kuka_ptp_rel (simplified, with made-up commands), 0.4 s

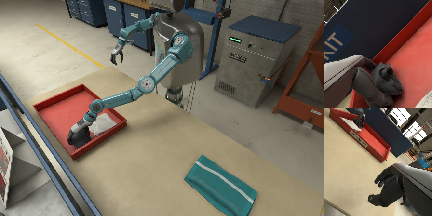R joints 36 65 -43 135 47 -67 36, 402 -226 952, 0 0 -100, 90 43 0, 35, tips 15 22 124, 21 72 126, 4 72 125. L joints 61 24 -39 35 17 -39 38, 709 407 856, 17 7 -98, -90 -39 -19, 78, tips 15 0 124, 21 -93 125, 4 -93 125. Torso joints 335. Base. Camera 467 1161 1675, -22 -71 -67, -96 29 1

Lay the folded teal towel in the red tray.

R: PTP_REL {A1 -0.01, A2 0.02, A3 0.00, A4 -0.05, A5 0.03, A6 0.05, A7 -0.04}
R: GRIP(35.6)
L: PTP_REL {A1 1.06, A2 3.20, A3 1.31, A4 9.36, A5 3.24, A6 -10.71, A7 -2.55}
L: GRIP(82.0)
L: SET_thumb({thumb_x -0.1, thumb_y 2.3, thumb_z -0.1})
L: SET_index({index_x 0.1, index_y -1.5, index_z 0.0})
L: SET_middle({middle_x -0.1, middle_y -1.5, middle_z 0.0})
